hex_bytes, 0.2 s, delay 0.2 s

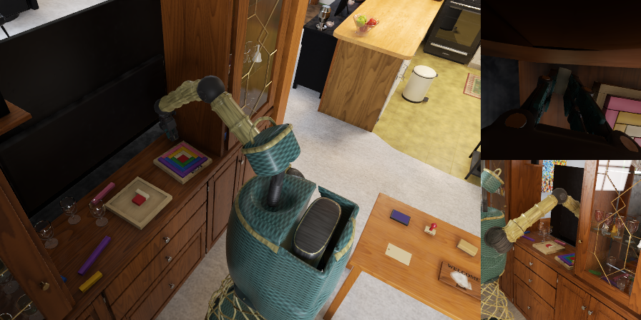R -283 1372 1572, 15 98 15, 71 0 -70, 23. Base. Camera 2307, 6 70 71, 100 -8 0

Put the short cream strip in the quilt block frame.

81480A729800800800D95800800800
